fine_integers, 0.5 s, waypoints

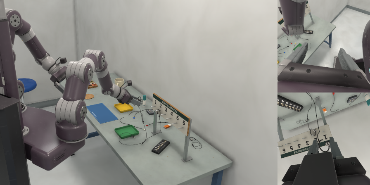R 636 -156 272, 73 -41 -54, 56 82 14, 37. L 322 33 416, 20 -73 -65, -97 -4 -25, 94. Base. Camera -694 -931 1024, 79 45 -41, 51 -86 3
63591,-15638,27185,7104,20264,-2055,3687,32236,3297,41618,17377,-18599,10361,9400,0,0,0

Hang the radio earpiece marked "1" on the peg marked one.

64715,-16333,25798,7104,20264,-2056,3083,32240,3303,41615,17377,-18607,10369,9400,6,11,-2
